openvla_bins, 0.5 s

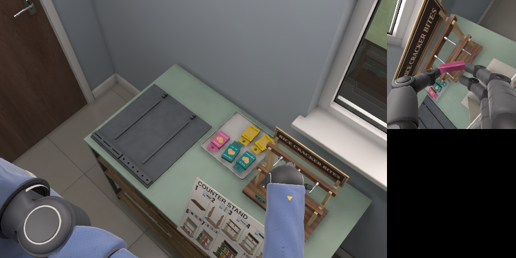R 328 194 1328, 35 17 92, -17 98 -11, 44, tips 0 -34 176, 15 37 179, -15 27 177. Base. Camera 1620, -4 -53 -85

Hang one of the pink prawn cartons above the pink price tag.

148 186 162 96 111 57 48 128 128 128 128 127 127 128 128 128 128 128 128
